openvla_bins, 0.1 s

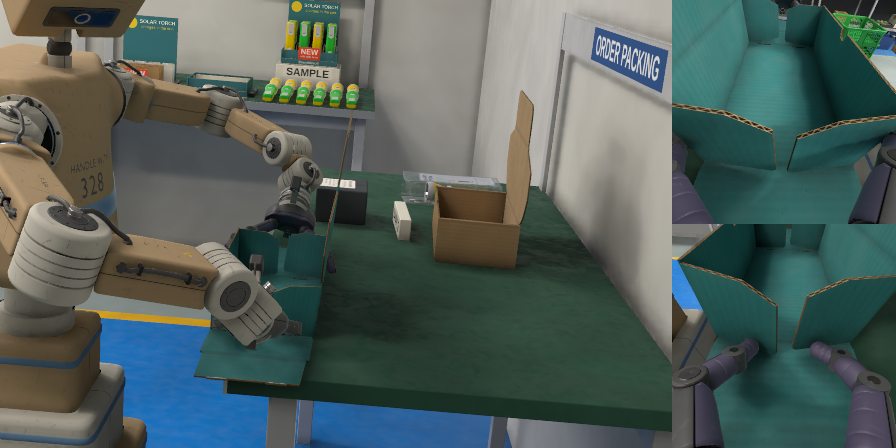R -112 153 1503, 0 19 98, 100 8 -1, 48, tips 0 -32 145, 0 33 146. L -97 61 1782, -12 62 -78, -98 -21 -2, 126, tips 0 91 136, 0 -91 136. Base. Camera 1347, 8 -96 -26

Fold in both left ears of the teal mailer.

128 126 133 128 128 128 69 128 130 128 128 126 128 128 128 128 128 128 128 255 128 128 128 128 127 128 128 128 128
